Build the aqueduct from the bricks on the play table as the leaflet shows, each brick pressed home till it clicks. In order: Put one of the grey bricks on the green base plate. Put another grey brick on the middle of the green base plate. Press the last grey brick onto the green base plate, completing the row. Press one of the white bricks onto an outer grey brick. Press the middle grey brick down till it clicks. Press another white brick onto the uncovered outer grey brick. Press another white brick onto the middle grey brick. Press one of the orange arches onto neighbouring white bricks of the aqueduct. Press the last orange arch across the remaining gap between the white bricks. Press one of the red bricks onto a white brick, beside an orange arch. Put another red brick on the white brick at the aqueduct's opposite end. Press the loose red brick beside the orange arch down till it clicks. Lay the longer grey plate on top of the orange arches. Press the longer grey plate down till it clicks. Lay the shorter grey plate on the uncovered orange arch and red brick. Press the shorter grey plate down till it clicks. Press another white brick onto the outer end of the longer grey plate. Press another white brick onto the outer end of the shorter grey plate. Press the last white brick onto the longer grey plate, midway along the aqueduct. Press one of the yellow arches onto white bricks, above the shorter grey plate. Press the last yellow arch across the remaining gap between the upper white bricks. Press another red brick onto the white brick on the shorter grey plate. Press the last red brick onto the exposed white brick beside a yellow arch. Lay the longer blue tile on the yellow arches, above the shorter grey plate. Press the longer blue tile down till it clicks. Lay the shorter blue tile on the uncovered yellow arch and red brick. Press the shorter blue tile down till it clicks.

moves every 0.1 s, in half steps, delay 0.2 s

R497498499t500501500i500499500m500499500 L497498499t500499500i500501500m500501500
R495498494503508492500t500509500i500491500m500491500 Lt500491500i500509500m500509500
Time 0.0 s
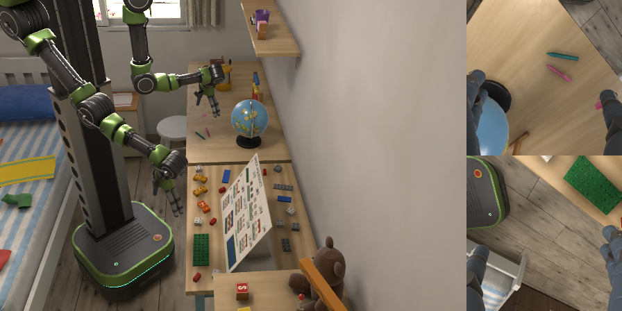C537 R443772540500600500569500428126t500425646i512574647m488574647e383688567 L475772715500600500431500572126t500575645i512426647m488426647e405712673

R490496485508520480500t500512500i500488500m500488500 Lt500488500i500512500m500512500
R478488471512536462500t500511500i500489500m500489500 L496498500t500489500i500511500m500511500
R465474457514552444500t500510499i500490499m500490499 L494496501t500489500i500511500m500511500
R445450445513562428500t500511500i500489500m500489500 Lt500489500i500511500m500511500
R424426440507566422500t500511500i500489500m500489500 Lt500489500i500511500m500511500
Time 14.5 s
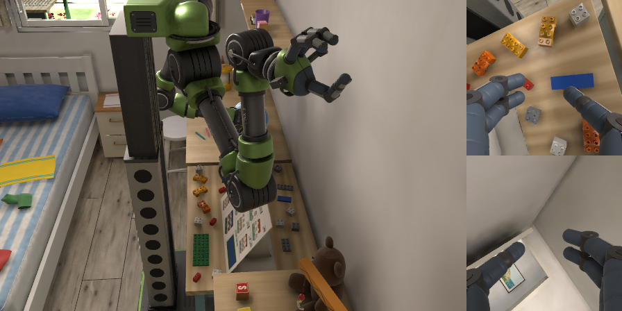C537 R539563401537447424449420531044t500469646i512529646m488529646e514664441 L502786631463592488532525591044t500531646i512470647m488470647e435705626

L636538547507510477500
L636538547508510475500
L637538546506510474500
L637538546507510473500
L633538544505510472500
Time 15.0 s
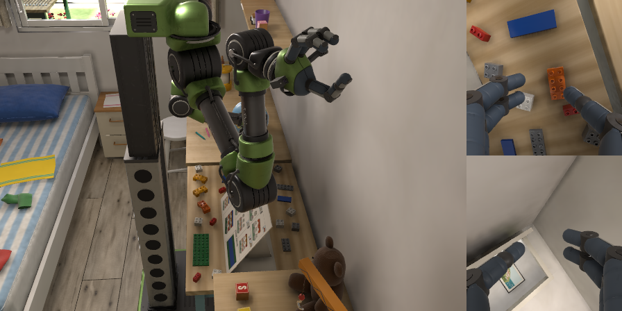C537 R540563401537447424449420531044t500469646i512529646m488529646e514664441 L528794639476597493539516591044t500531646i512470647m488470647e455711623

L620540541504510474500
L602540536504508476500
L572540525503506482500
L545538516
L520528508
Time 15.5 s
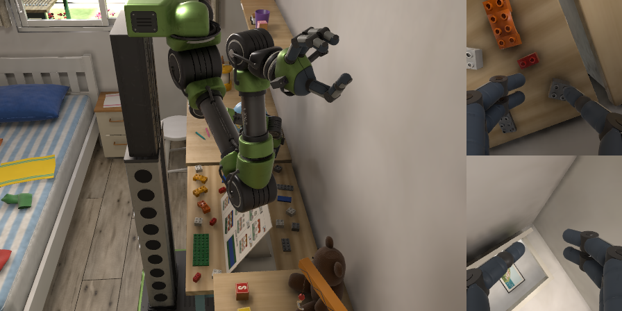C537 R540563401537447424449420531044t500469646i512529646m488529646e514664441 L558803649495600499548504588044t500531646i512470647m488470647e474712625

hold
L499504502501500498500
hold
hold
hold
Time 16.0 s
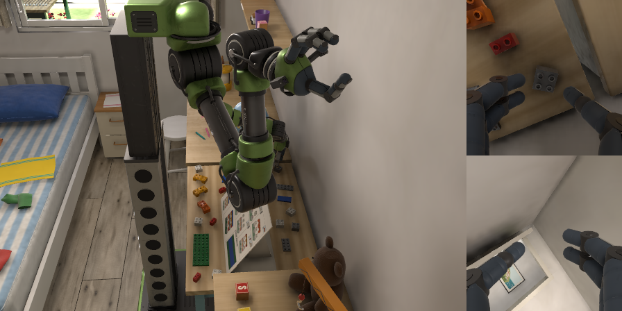C537 R540563401537447424449420531044t500469646i512529646m488529646e513664441 L564808651499600500549501587044t500531646i512470647m488470647e480712626

hold
L502510501500514500500
L504522502500524500500
L502532501501524498500
L502534501
L499532502
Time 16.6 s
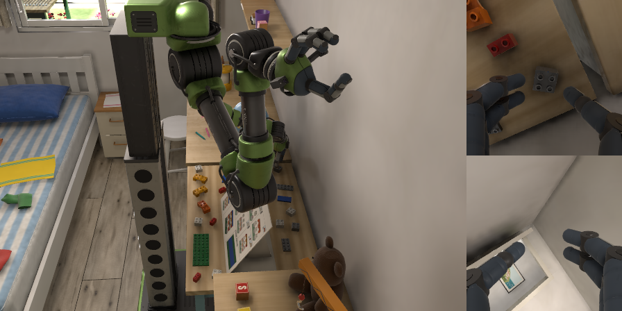C537 R540563401537447424449420531044t500469646i512529646m488529646e514664441 L564810651500600500554500584044t500531646i512470647m488470647e480711626

L499528502t500496500i500504500m500504500
L497522501t500489500i500511500m500511500
L497516501t500493498i500506499m500506499
Lt500498500i500502500m500502500
Lt500498500i500502500m500502500
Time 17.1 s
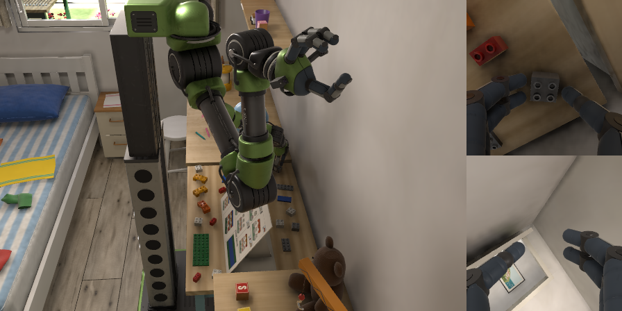C537 R540563401537447424449420531044t500469646i512529646m488529646e513664441 L565816651500600500559500581036t500527646i512474647m488474647e484711626

Lt500488497i500510498m500510498
Lt500477491i500518494m500518494
Lt500473488i500522492m500522492
Lt500476489i500520492m500520492
Lt500478491i500520493m500520493
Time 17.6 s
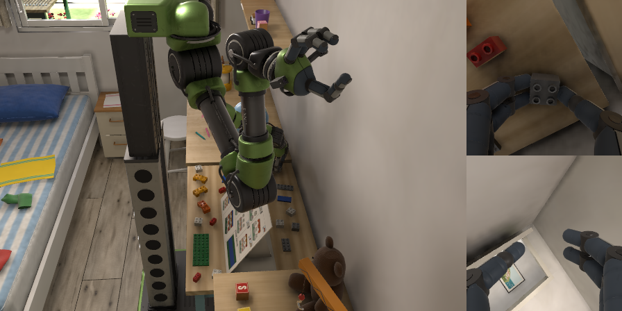C537 R540563401537447424449420531044t500469646i512529646m488529646e513664441 L565817651500600500559499581026t500522645i512478646m488478646e485711626

Lt500479491i500519493m500519493
hold
Lt500480492
hold
L497498501
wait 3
L497492501
L497484501
L494466500500498500500
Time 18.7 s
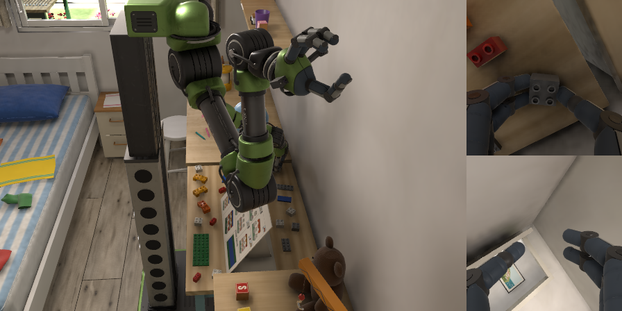C537 R540563401537447424449420531044t500469646i512529646m488529646e513664441 L564817651500600500559499581025t500521644i512478646m488478646e484711626

L484452496499496502500
L449448481499488502500
L413450464499478502500
L378458450499470502500
L362464441499466502500
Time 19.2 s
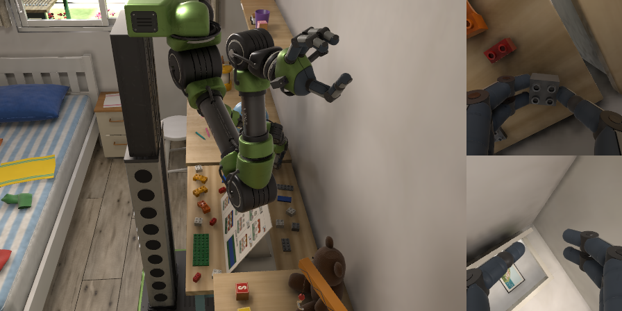C537 R540563401537447424449420531044t500469646i512529646m488529646e513664441 L563812650500600500558500581025t500521644i512478646m488478646e478712625

L361472438499464502500
L365478440499464502500
L373482441499466502500
L378484439499466502500
L379486433499464502500
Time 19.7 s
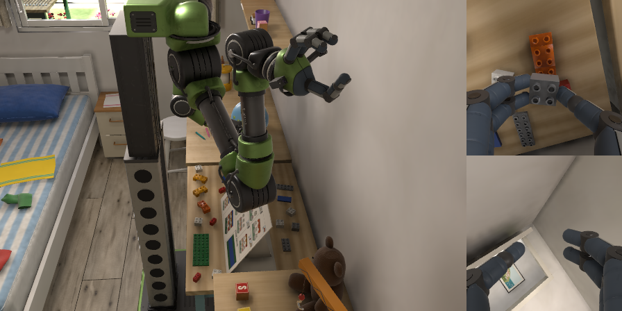C537 R539563401537447424449420531044t500469646i512529646m488529646e514664441 L536803638499600500537500593025t500521644i512478646m488478646e453710625

L378488428497462503500
L386490429497464503500
L402494434498466504500
L419496439498470504500
L433498442498474504500
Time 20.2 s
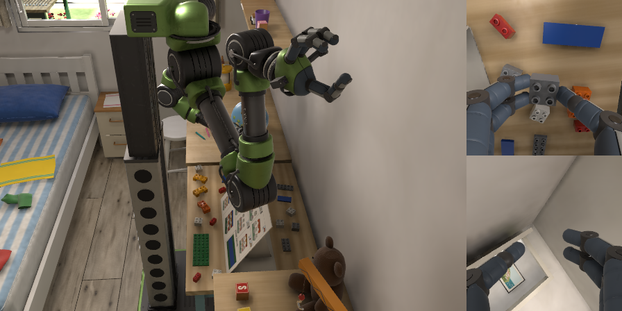C537 R540563401537447424449420531044t500469646i512529646m488529646e514664441 L512800624499600499513501599025t500521644i512478646m488478646e439706637

R498498504 L445500445497476501500
L453502446497478501500
L457502446497478501500
L459502442498476504500
L458502435498474504500
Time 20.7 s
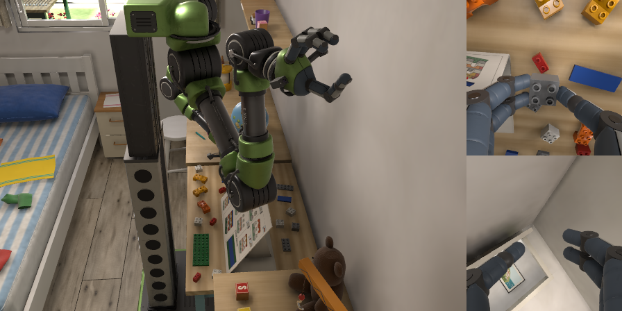C537 R540563401537447424449420531044t500469646i512529646m488529646e514664441 L499800613498600499495501600025t500521644i512478646m488478646e445705649

L457504426498470504500
L458506409497466503500t500481493
L460506393497460503500
L464506373497456503500
L465506358497452501500
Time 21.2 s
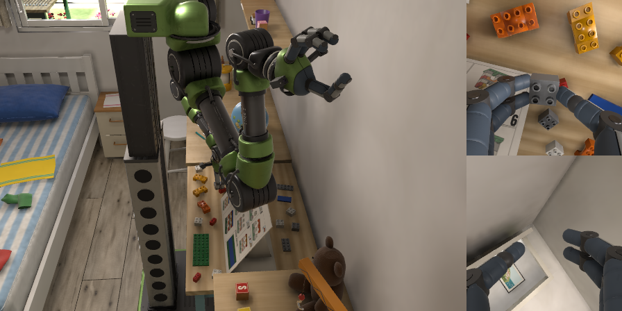C537 R540563401537447424449420531044t500469646i512529646m488529646e514664441 L490800598498600497475502597025t500521644i512478646m488478646e455708649

L470506347497448501500
L472504341497446503500
L478500339497446503500
L480496338497448503500
L480492338495448502500
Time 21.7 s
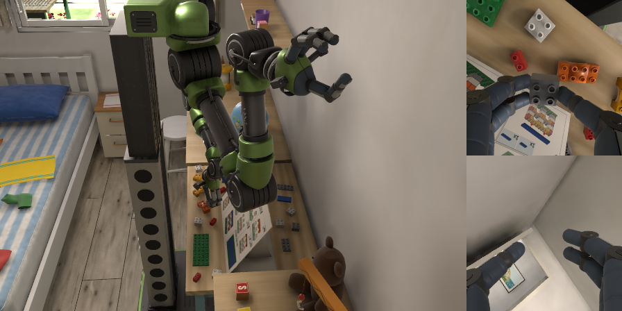C537 R540563401537447424449420531044t500469646i512529646m488529646e514664441 L484802573499600496448503585026t500521644i512478646m488478646e467712632

L480490338495448502500
L479486340495448502500
L480484343496450500500
L481484356496454500500
L485486375494460500500
